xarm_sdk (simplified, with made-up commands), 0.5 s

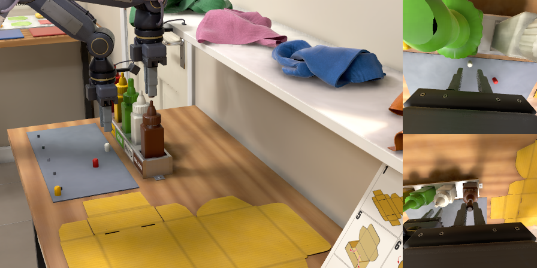R 588 -146 215, 0 0 -100, 0 -100 0, 14. L 509 10 80, 0 0 -100, 0 -100 0, 31. Base. Camera 160 -1517 678, 35 86 -37, 93 -38 0
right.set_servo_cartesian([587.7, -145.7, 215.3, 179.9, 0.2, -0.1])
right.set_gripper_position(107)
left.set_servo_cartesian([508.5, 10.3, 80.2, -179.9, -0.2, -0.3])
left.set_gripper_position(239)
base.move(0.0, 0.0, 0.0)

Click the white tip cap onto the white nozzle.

right.set_servo_cartesian([586.6, -147.5, 175.9, 179.9, 0.2, -0.2])
right.set_gripper_position(3)
left.set_servo_cartesian([507.8, 10.3, 25.6, -180.1, -0.3, -0.3])
left.set_gripper_position(0)
base.move(-0.2, 0.1, 0.0)
